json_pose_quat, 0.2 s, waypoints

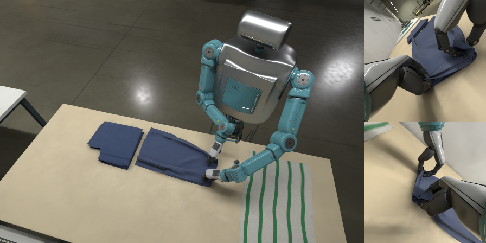R 422 16 835, 7 0 -100, 99 -11 7, 1, tips 17 46 117, 20 62 123, 4 64 122. L 540 57 836, 2 -7 -100, -32 95 -7, 5, tips 17 -41 120, 21 -60 123, 4 -63 123. Base. Camera 995 156 1951, -51 -32 -80, -54 84 1
{"right": {"position": [0.422, 0.016, 0.835], "rotation": [0.025, 0.746, 0.665, 0.026], "gripper": 0.001, "thumb": [0.017, 0.046, 0.117], "index": [0.020, 0.062, 0.123], "middle": [0.004, 0.064, 0.122]}, "left": {"position": [0.540, 0.057, 0.836], "rotation": [0.006, -0.161, 0.986, -0.037], "gripper": 0.005, "thumb": [0.017, -0.041, 0.120], "index": [0.021, -0.060, 0.123], "middle": [0.004, -0.063, 0.123]}, "base": [0.000, 0.000, 0.000]}

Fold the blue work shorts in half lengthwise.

{"right": {"position": [0.422, 0.015, 0.831], "rotation": [0.028, 0.746, 0.665, 0.023], "gripper": 0.000, "thumb": [0.018, 0.055, 0.114], "index": [0.020, 0.048, 0.119], "middle": [0.004, 0.059, 0.121]}, "left": {"position": [0.541, 0.057, 0.832], "gripper": 0.006, "thumb": [0.016, -0.039, 0.122], "index": [0.021, -0.058, 0.123], "middle": [0.004, -0.062, 0.123]}}
